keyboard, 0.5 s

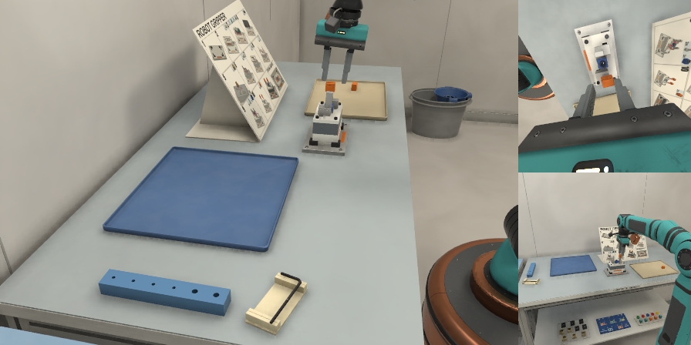R 170 344 1080, -9 100 1, -97 -9 22, 35. Camera 495, -1 48 87, 100 2 0

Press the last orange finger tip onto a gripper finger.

> d33 r11 w93 q24 l2 z9
